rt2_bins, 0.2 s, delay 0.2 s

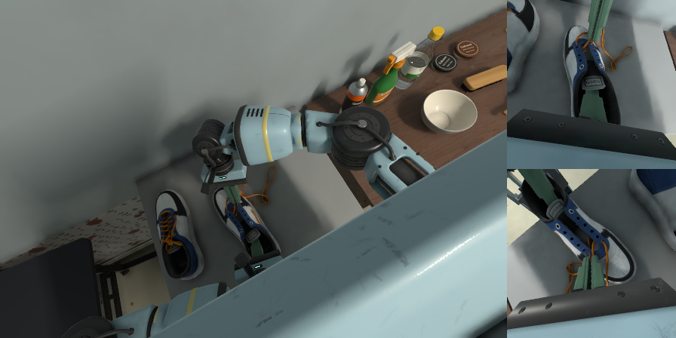R 503 -25 84, -45 17 -88, 53 84 -10, 3. L 370 2 83, 65 -23 -73, -32 -95 2, 0. Base. Camera 307 -37 744, 33 -11 -94, -59 -80 -11

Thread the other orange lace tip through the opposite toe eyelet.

0 128 128 128 128 128 129 241 128 128 129 128 128 128 255 128 128 128
